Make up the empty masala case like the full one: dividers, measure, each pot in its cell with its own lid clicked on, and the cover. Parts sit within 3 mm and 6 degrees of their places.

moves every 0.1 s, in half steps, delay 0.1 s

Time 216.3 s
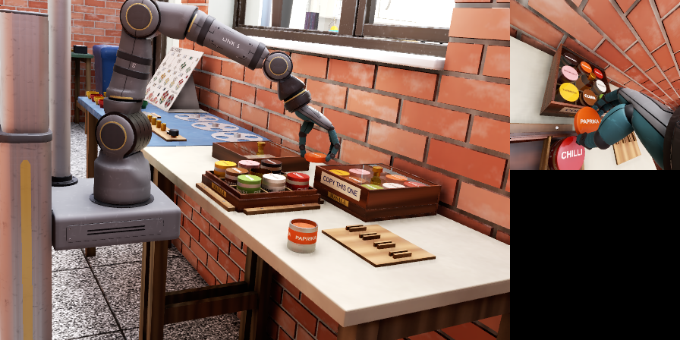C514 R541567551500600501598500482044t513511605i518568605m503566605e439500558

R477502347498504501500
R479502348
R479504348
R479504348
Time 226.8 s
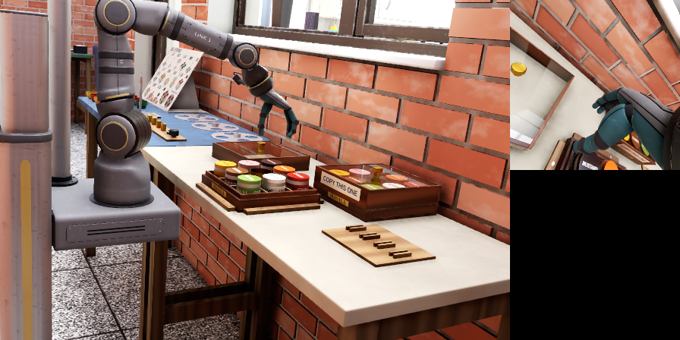C514 R518564603500600499594500535062t513501605i518577605m503576606e423500565

R479502621500450500500
R480504620501450502500
R479508618501450502500
R481512614503452500500
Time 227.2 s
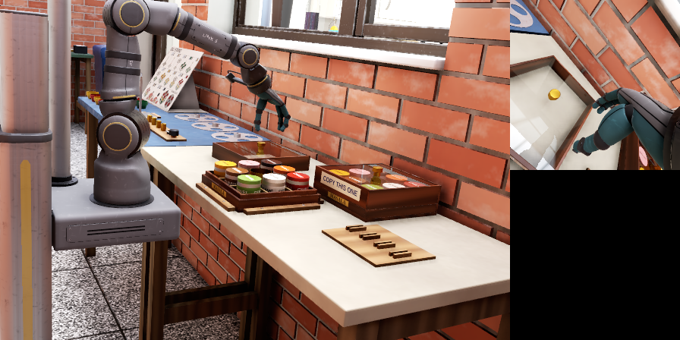C514 R515565620500600499583501556062t513501605i518577605m503576606e429500564

R481520602503460500500
R485524584503470500500
R491526554503482500500
R496524531
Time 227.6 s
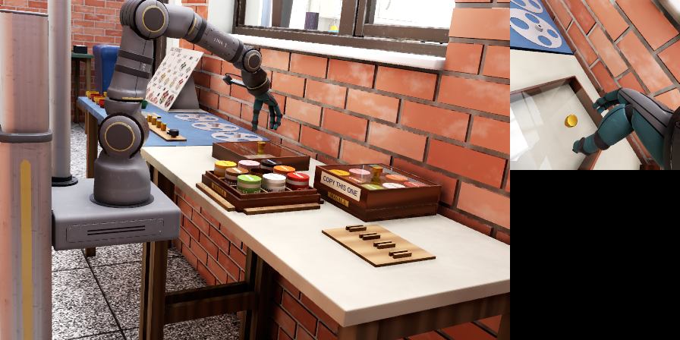C514 R512568636500600500569500573062t513501605i518577605m503576606e439500565

R498516511
hold
hold
hold
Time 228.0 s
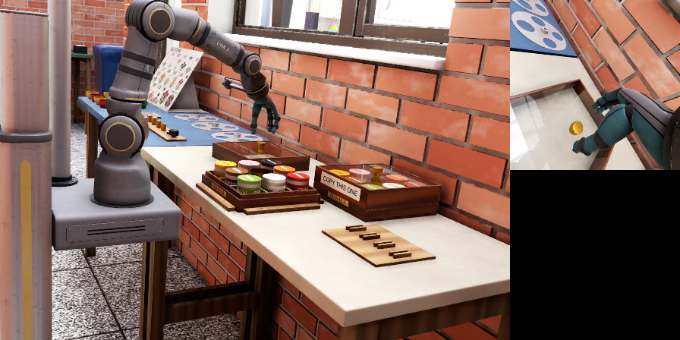C514 R512570638500600500567500574062t513501605i518577605m503576606e442501565

hold
R502500499
hold
R503500498
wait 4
R499522498t500504500i500495500m500495500
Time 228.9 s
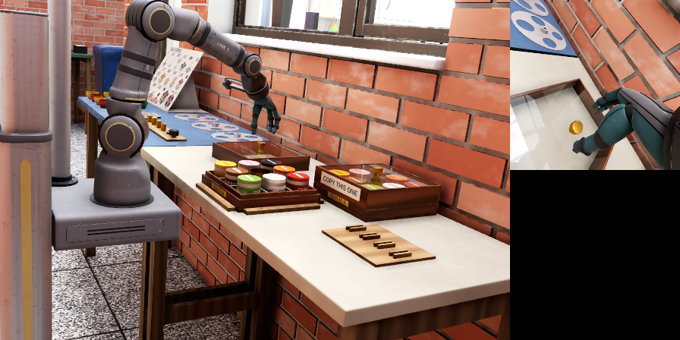C514 R512570638500600500567500574062t513501605i518577605m503576606e442501565

R499544498t500510500i500489500m500489500
R499560498t500510500i500489500m500488500
R499560498t500510500i500496500m500495500
R499542498t500503500i500495500m500496500
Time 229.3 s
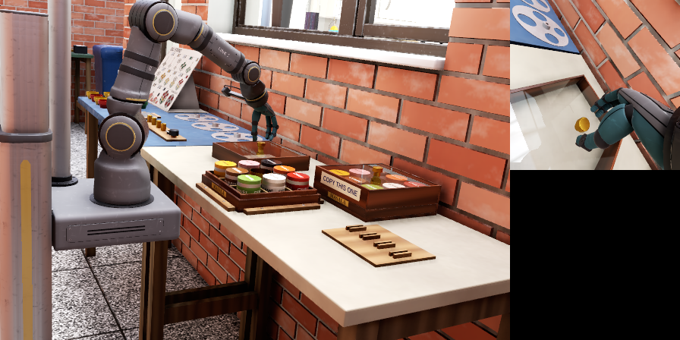C514 R512577638500600500567500574043t513510605i518566605m503566606e444501565

Rt500503500
R500508500t500499500i500499500m500499500
Rt500509499i500495499m500496499
Rt500502500i500499500m500499500
